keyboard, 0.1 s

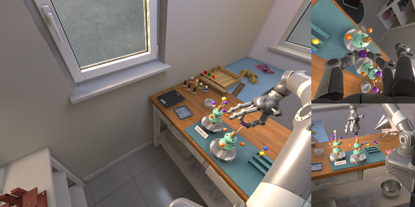R 493 600 461, -45 87 -18, -87 -38 32, 18, tips 0 -22 175, 30 98 176, 0 19 178, -30 95 176. Base. Camera 872, 0 70 71, 100 0 0

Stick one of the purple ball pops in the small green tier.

> f1 x15
